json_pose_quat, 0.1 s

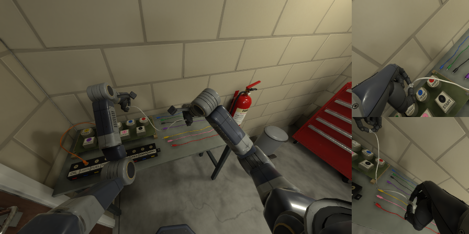R 538 -91 222, 7 -1 -100, 99 14 7, 1, tips 17 34 106, 19 57 108, 7 44 65, -10 41 58, -21 40 52. L 674 220 221, 17 0 -98, -98 5 -17, 1, tips 17 -34 106, 18 -57 108, 6 -44 64, -10 -42 58, -22 -41 53. Base. Camera 121 -3 626, 75 -6 -66, -8 -100 0
{"right": {"position": [0.538, -0.091, 0.222], "rotation": [0.029, 0.657, 0.753, 0.022], "gripper": 0.001, "thumb": [0.017, 0.034, 0.106], "index": [0.019, 0.057, 0.108], "middle": [0.007, 0.044, 0.065], "ring": [-0.010, 0.041, 0.058], "little": [-0.021, 0.040, 0.052]}, "left": {"position": [0.674, 0.220, 0.221], "rotation": [0.062, -0.688, 0.721, -0.061], "gripper": 0.001, "thumb": [0.017, -0.034, 0.106], "index": [0.018, -0.057, 0.108], "middle": [0.006, -0.044, 0.064], "ring": [-0.010, -0.042, 0.058], "little": [-0.022, -0.041, 0.053]}, "base": [0.000, 0.000, 0.000]}

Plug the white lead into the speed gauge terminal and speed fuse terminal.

{"right": {"position": [0.537, -0.093, 0.222], "rotation": [0.029, 0.657, 0.753, 0.023], "gripper": 0.000, "thumb": [0.018, 0.037, 0.105], "index": [0.020, 0.053, 0.106]}, "left": {"position": [0.673, 0.218, 0.222], "rotation": [0.064, -0.687, 0.721, -0.061], "gripper": 0.000, "thumb": [0.018, -0.038, 0.105], "index": [0.019, -0.053, 0.106], "ring": [-0.010, -0.041, 0.058], "little": [-0.021, -0.040, 0.053]}, "base": [0.005, 0.014, -0.014]}
